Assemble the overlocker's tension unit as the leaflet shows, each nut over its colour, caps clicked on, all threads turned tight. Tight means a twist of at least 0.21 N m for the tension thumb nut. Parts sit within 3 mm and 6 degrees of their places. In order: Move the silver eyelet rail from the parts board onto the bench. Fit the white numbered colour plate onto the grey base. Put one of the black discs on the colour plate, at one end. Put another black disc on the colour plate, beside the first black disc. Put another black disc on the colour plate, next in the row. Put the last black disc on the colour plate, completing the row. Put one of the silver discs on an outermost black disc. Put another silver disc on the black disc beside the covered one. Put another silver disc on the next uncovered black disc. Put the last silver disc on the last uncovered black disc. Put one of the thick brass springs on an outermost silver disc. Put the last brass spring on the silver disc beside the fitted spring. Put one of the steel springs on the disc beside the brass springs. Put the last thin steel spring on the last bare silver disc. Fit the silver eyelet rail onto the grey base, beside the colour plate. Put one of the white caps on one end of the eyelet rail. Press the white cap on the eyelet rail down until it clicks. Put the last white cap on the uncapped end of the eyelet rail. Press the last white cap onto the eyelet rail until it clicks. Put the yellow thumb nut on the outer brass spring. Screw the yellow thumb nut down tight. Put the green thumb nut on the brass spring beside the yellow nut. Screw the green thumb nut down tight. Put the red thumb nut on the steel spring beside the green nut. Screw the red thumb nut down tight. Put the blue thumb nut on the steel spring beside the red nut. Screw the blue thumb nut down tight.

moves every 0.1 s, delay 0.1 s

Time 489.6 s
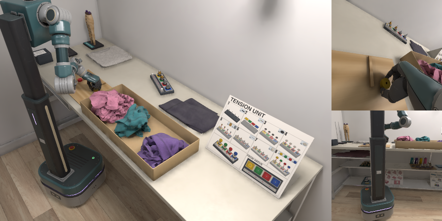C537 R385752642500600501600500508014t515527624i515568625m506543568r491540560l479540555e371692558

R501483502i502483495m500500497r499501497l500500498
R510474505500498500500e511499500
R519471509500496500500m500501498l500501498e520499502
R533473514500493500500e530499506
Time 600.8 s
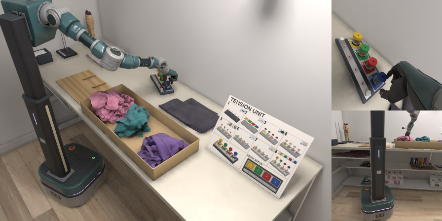C537 R509740639500600500568500573018t515524624i515570626m507544574r490540566l479539559e433663574

R484498521
R478499519i500502500
R479499518t509504500
R483499508t510509500
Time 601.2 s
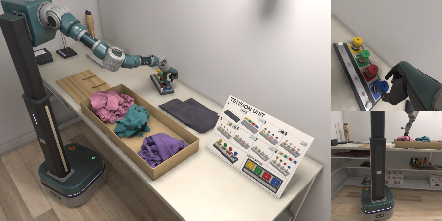C537 R505739646500600499568500573026t509516625i515569625m507544574r490540566l479539559e432664574

R488499494t507510499
R493500490t501503500
R496499494t498499500
hold
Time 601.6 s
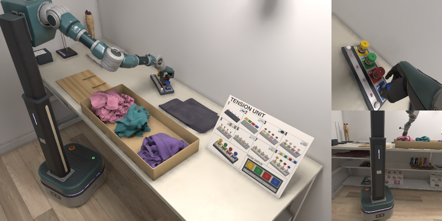C537 R501740647500600500568500573016t517526624i515570625m507544574r490540566l479539559e432663571

hold
hold
hold
R499499499
R501499498
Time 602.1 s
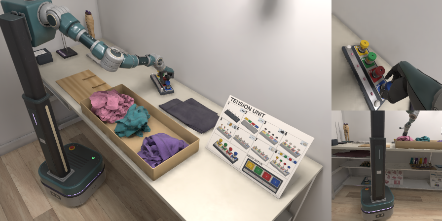C537 R501740646500600500568500573018t515524624i515570625m507544574r490540566l479539559e432663571

hold
hold
hold
R491499495e501493493
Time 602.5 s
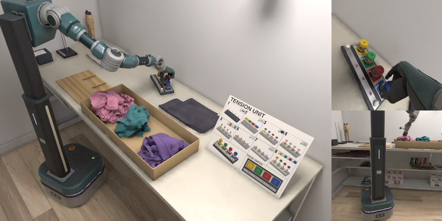C537 R502740646500600500568500573018t515524624i515570625m507544574r490540566l479539559e432663571

R486499490e499490486
R496498486
R511498485
R520499481i500497500
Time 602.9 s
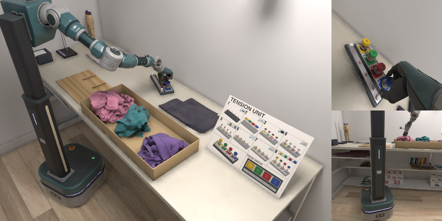C537 R500739643500600501568500574020t515524624i516574626m507544574r490540566l479539559e432660568

R521499478i499494499
R522500493i499490499
R521499514i500491499
R505498525i500498500
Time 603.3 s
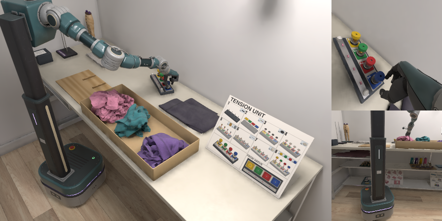C537 R510740639499600500568500573017t515524624i515568625m507544574r490540566l479539559e434662574

R487498522i500501500
R478499518i500502500
R477499518t507502500
R475499505t511507500
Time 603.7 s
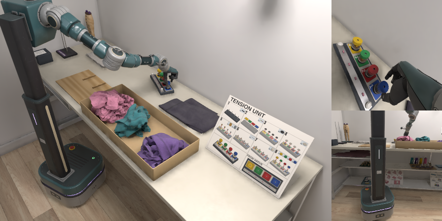C537 R505739646500600500568500573026t510516625i515569625m507544574r490540566l479539559e433663574

R475499487t509511499
R491499477t502504500
R509499479t499500500
R519499480t497499500
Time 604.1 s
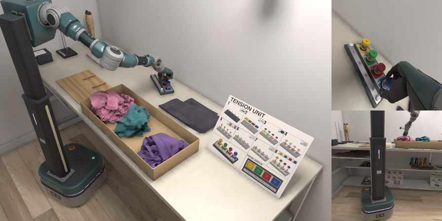C537 R500739643500600501567499574019t517525624i517573626m507544574r490540566l479539559e432659568

R521500478t498499500
R522500493i499491499
R520499514i500492499
R505498525i500498500
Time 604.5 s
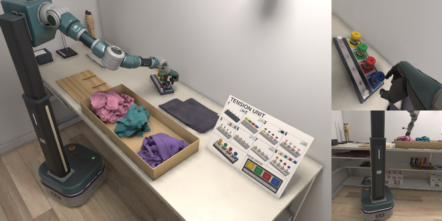C537 R510740639500600500568500573018t515524624i515569625m507544574r490540566l479539559e434662574

R487499522i500501500
R479499518
R477499518t507503500
R474499505t511507500e498494487
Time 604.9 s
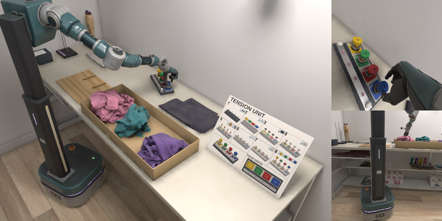C537 R505740646500600500568500573026t509516624i515570625m507544574r490540566l479539559e433662574

R475499487t510511500e498484475
R491499477t503504500
R509499480t499500500
R518499480t497499500
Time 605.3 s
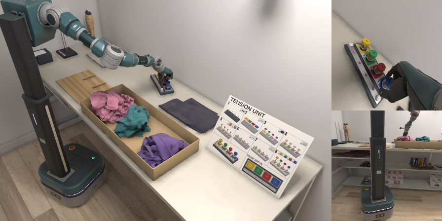C537 R501739643500600501568499574019t517525624i517574626m507544574r490540566l479539559e433658569

R520499478t498499500i499496500
R522500493i499491499
R521499514i499491499
R505499524i500498500
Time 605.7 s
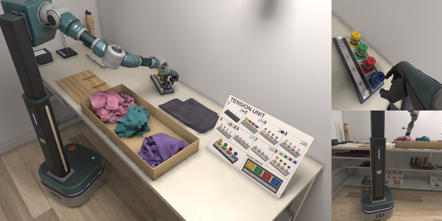C537 R510740639499600500568500573017t515524624i515569625m507544574r490540566l479539559e434660574

R487499521i500501500
R478499518
R476499519
R474499506t511506500
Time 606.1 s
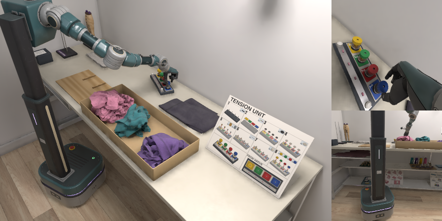C537 R505740646500600499568500573026t509516625i515570625m507544574r490540566l479539559e434661574

R475499488t510510499
R491499477t503504500
R508499479t499500500
R518499480t497499500
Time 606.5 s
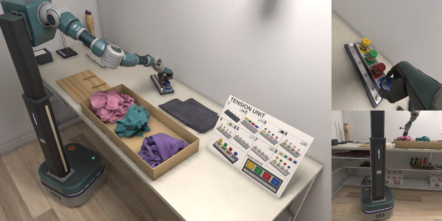C537 R501740643500600501567499574019t517525624i516574626m507544574r490540566l479539559e434657569

R520499478
R522500493i499491499
R521499514i500491499
R505499525i500498500
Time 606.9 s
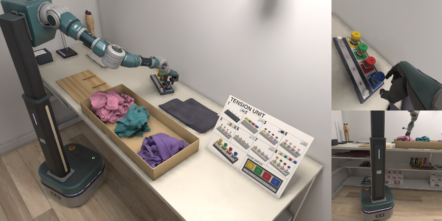C537 R510740639500600500568500573018t515524624i515569625m507544574r490540566l479539559e434660574

R487499522
R478499518i500502500
R478499519t507499501i500503500
R479499511t513501501e500498496
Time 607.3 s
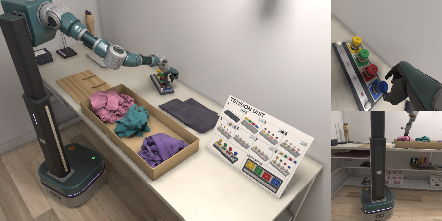C537 R506740646500600499568500573025t502517623i515570625m507544574r490540566l479539559e434661574

R483499499t517505501
R497499487t511507500
R508499483t501502500
R509499488t497500500
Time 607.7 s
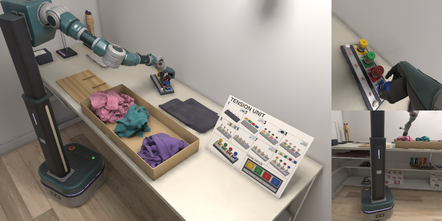C537 R504740644500600500568500573020t519523625i515572625m507544574r490540566l479539559e435658572

Rt496499500
hold
Rt499503500i500497500
Rt499505500i500495500
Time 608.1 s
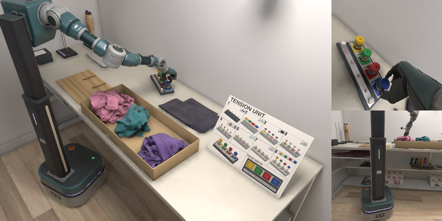C537 R505740643500600500568500573020t516523625i515571625m507544574r490540566l479539559e435658572

Rt499505500
Rt499500500i500495500
Rt501512497i502488497m500500499r500500499l500500499
Rt502525492i504476492m500500497r500500497l500500498
Rt504536485i506467485l501500497
Rm500500497r500500497
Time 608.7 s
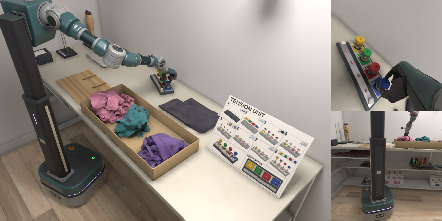C537 R505740643500600500568500573014t515526624i516567625m507544572r490540564l479539558e435658572

Ri505467485m500500497r500500497l501501497
Rt504534486m500500497
Rm500500497r500500497l500500498
Rt503533487i505468486m500500497r500501497l500500498
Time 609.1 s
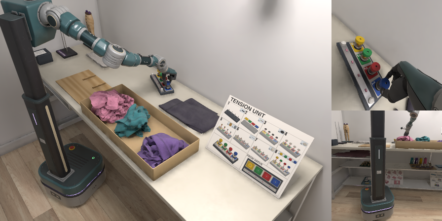C537 R505740643500600500568500573014t515527624i516567625m507544568r490540561l479540555e435658572

Rt504531488i505470487m500500497l500500498
R498498500500505500500t503529489i504471488m500500497r500501498l500501498
R498499500500513500500i504472489r500501498
R498499500500520500500t503528490i505473490m500501498l500501499
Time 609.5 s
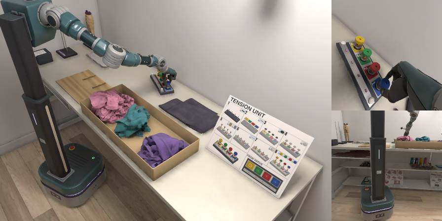C537 R505740643500600500571500570014t515527624i515567625m507544564r490541558l479540552e435658571

R497499500500522500500t503521494i502480493l500501499
R497499500500523500500t505525492i499475491r499501499
R498499500500523499500t508528490i501472489l500501499
R498499499499523499500t510531488i502470487r499501499
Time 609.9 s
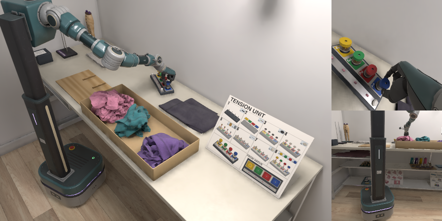C537 R505740643500600501589500545014t511527624i518567626m507545563r490542556l478541551e432663572

R498498499499522500500t512532488i502470487
R498499500500522500500t513533486i500468485r500501500
R498499499500523500500t514534486
R498498498500523500500t513533487i506471488
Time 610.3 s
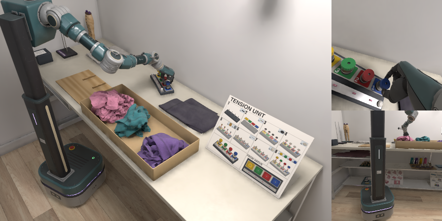C537 R505740643500600500599500516014t511527624i515566625m507545563r490543556l478542551e429669576

R498498499499523500500t512531489i504472489
R498499499499519500500t512530489i505474490
R498499500499514500500t511529490i504475491
R498499500500510500500t511528490
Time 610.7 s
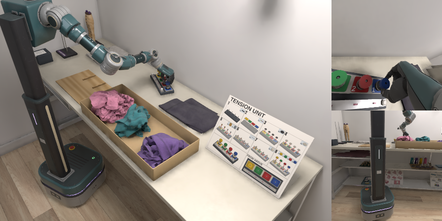C537 R505740643500600500599500488014t513526624i517566625m507545563r490543556l478542551e428674582

R498499500500508500500t511529489i502474490
R498499499500508500500t512528490i504476491
R498499499500499500500
hold
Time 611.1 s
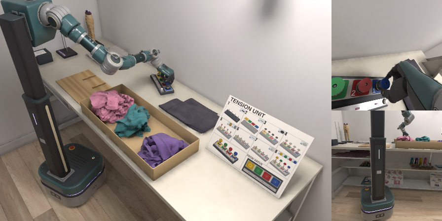C537 R505740643500600500597501477014t512527624i515566625m507545563r490543556l478542551e428675583

hold
R499499500
hold
Rt508518495i502484495
Rt502504499i500496499
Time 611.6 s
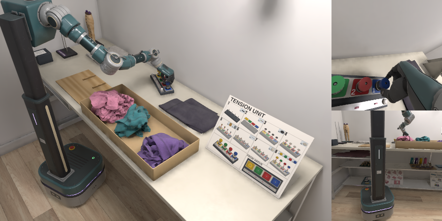C537 R505740643499600500598501482015t513526624i515567625m507545563r490543556l478542551e428674583

Rt500499500i500501500
Rt500499500i500501500
Rt501499500i500502500
Rt501498500i500502500
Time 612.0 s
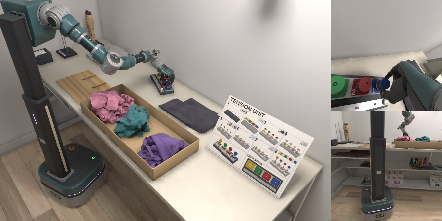C537 R505740643499600500598501482019t513523624i515570625m507545563r490543556l478542551e428674583

Rt501498500i500502500
R498498500
R498495500t501495500i500504500m500499505r500500503l500499501
R499486500t501494500i500505500m500499506r500499504l501498505
R498476499m500500506r500496505l500498504
R495467498t501498500m499500506r500498505l501498506
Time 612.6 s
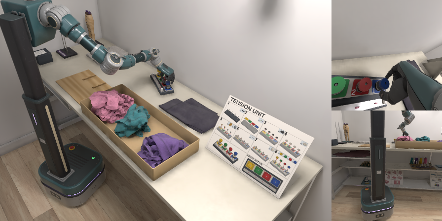C537 R505737643500600500598501481026t514518624i515574625m507544568r490542559l478540554e428673582

R487464497m499500505r500500504
R475466495r500501503l501500504
R463470494m500500502r500500502
R453475492r500500502e495487470
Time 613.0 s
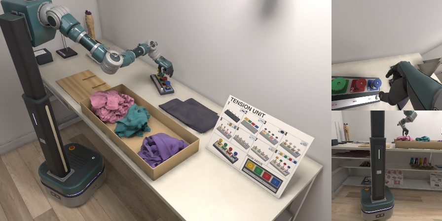C537 R498723642500600500598500481028t515517624i515576625m506544573r490541564l479539559e429668573

R450479491r500499501
R453483491
R460485493
R470489495
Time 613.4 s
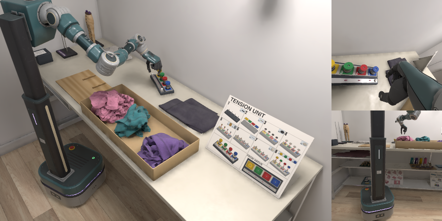C537 R480715638500600501598500481028t515517624i515576625m506543574r490540566l479539559e425665563

R480493497
R489497498
hold
hold
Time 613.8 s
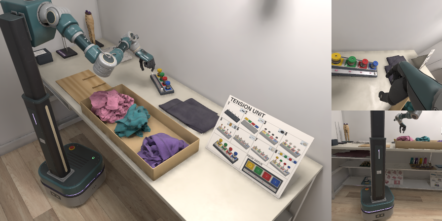C537 R473712637500600500598500481028t515517624i515576625m506543574r490540566l479539559e424664561

hold
R499500500500499500500
hold
R499499500
hold
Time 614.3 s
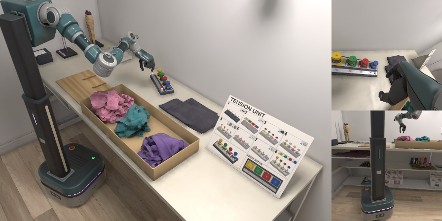C537 R473712637499600500598501482028t515517624i515576625m506543574r490540566l479539559e424664561

hold
hold
hold
hold
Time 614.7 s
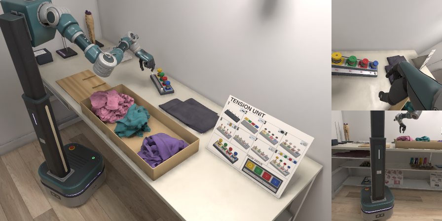C537 R473712637499600500598501482028t515517624i515576625m506543574r490540566l479539559e424664561

hold
hold
hold
hold
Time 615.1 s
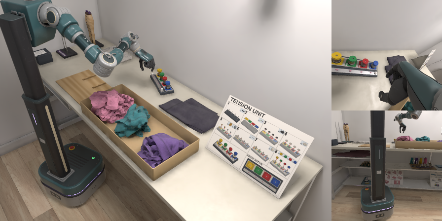C537 R473712637500600500598501482028t515517624i515576625m506543574r490540566l479539559e424664561

done
